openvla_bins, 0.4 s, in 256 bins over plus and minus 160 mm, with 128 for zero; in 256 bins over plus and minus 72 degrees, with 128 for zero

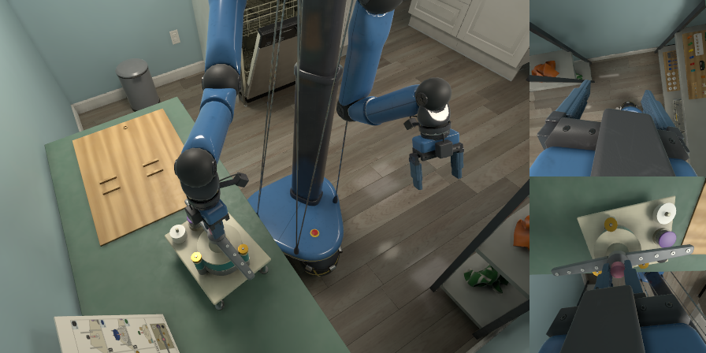R -122 124 808, 4 63 78, -64 -58 51, 25. L 447 4 868, 26 87 42, -96 28 1, 94. Base. Camera 930, -4 -63 -78

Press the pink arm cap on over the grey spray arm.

128 129 130 128 128 128 39 128 128 128 128 128 128 255 128 128 128
